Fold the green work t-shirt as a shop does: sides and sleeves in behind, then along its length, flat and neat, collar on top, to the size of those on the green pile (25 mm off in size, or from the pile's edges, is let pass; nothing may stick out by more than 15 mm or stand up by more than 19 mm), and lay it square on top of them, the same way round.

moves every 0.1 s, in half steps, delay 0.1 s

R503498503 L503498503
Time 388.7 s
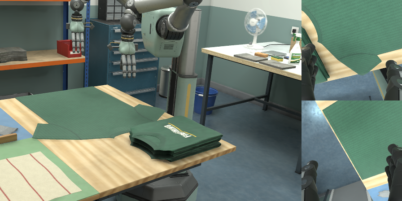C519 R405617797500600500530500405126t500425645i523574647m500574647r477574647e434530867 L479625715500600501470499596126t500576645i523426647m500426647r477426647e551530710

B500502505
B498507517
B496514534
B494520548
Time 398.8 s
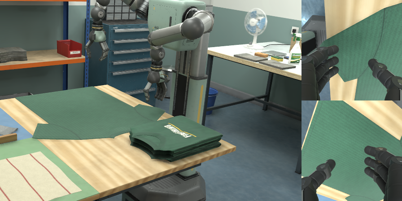C519 R435627785500600499597500476053t500461645i523531647m500531647r477531647e424521852 L517664740500600500422500438054t500540645i523468647m500468647r477468647e551563683

R488542557500472500500t500501500i500499500m500499500r500499500e480544542 L504508510t500499500i500501500m500501500r500501500
R488542557501472501500t500503500e480548545 L506508509t500495500
R490544555501472501500t500506500i500498500m500498500r500498500e483548542 L506510509t500493499i500502500m500502500r500502500
R488544554500474500500t500514497i500494499m500494499r500494499 L506510509t500497500i500499500m500499500r500499500
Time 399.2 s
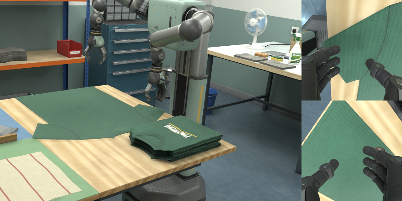C519 R432636798500600500600500497046t500466645i523529646m500529646r477529646e419532864 L517666742500600500422500438048t500536645i523470647m500470647r477470647e550565683

R490544552500474500500t500501500i500501500m500501500r500501500e490546544 L504508507
R491544548500474500500e491548542 L504506507
R490546547500472500500 L506508509
R490546547500472500500e498542538 L506508509
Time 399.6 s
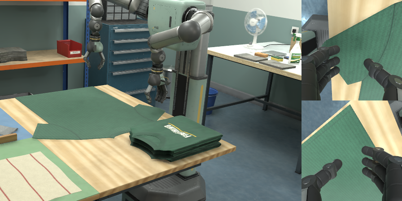C519 R429646809500600500598500518039t500471644i523528646m500528646r477528646e417542874 L518668744500600500422500438045t500532645i523470647m500470647r477470647e548567684

R490546544500472500500e498550544 L506508509
R490548541500472500500e500554542 L506508509
R490550541501472501500e501550533 L506508509
R493550535500474503500e504540527 L506508509
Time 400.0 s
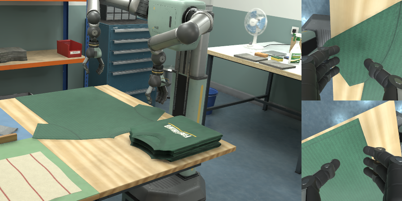C519 R427657819501600500592499538044t500468645i523530646m500530646r477530646e417552884 L519670745500600500422500438046t500532645i523469647m500469647r477469647e547569684

R494546531499474501500e506534523 L506508509
R494542525500478500500e504534518 L504506507
R496536521500482500500e504530516 L503504506
R497530517500484500500e503528511 L504504504
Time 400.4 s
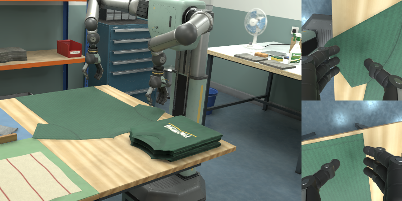C519 R424668826500600500584500555044t500468645i523530646m500530646r477530646e418560890 L520672747500600500422500438046t500532645i523469647m500469647r477469647e545571685

R497518511500490500500e503516508 L503500503
R501512507500494500500e500512506 L504502501
L504502501
hold
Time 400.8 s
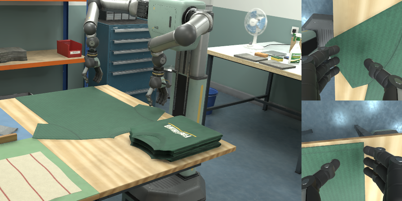C519 R424673828500600500578500562044t500468645i523530646m500530646r477530646e419565892 L520673748500600500422500438046t500532645i523469647m500469647r477469647e545572685

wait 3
L503498500
R504496501 L504498499
hold
hold
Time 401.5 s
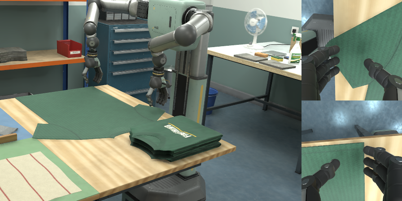C519 R424673828500600500578500562044t500468645i523530646m500530646r477530646e419565892 L520673748500600500422500438046t500532645i523469647m500469647r477469647e545572685

hold
R503504497 L501506499
R501512496 L501512499501500499500
R503516494501500499500 L503518500
